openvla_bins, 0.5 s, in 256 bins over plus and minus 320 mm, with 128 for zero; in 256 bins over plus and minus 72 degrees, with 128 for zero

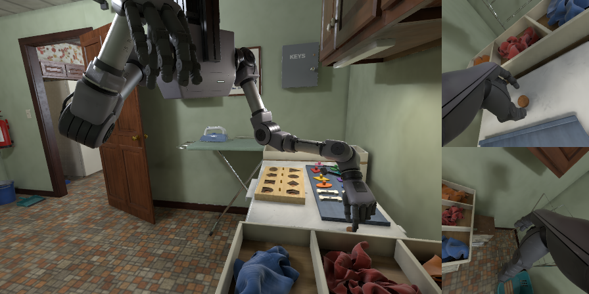R -78 -100 328, 5 97 22, 64 14 -75, 96, tips 15 -12 123, 26 105 124, 5 106 125, -16 106 122, -40 102 103. L 430 248 732, 4 98 19, 10 -20 98, 29, tips 15 -16 125, 23 -77 126, 5 -43 74, -11 -40 66, -27 -38 59. Base. Camera 460, -5 -97 -22

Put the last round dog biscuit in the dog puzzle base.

128 128 128 128 128 128 255 128 128 128 128 128 128 128 128 128 128 128 128 128 128 128 129 130 129 128 128 128 67 128 126 128 128 130 128 128 128 128 128 128 128 128 128 128 128 128 128
